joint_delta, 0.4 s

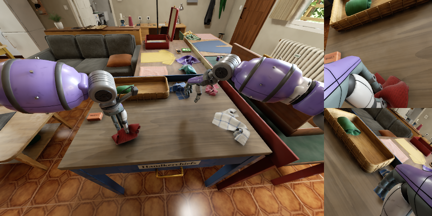R joints 105 52 -77 93 70 -56 19, 611 -200 908, 0 0 -100, 91 42 0, 52, tips 15 13 124, 21 80 125, 4 81 125, -13 81 121. L joints 129 42 -111 113 80 -75 97, 458 123 876, -41 -19 -89, -81 -37 45, 5, tips 15 -32 125, 21 -51 126, 4 -53 125, -13 -48 122. Torso joints 386. Base. Head -5 45. Camera 181 -7 1267, 70 -6 -71, -9 -100 0

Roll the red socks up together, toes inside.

R501500501501501498500501t500500500i500500500r500500501 L468500532371641490379495t502477492i498514494m500504499r500501499 T499 E500501
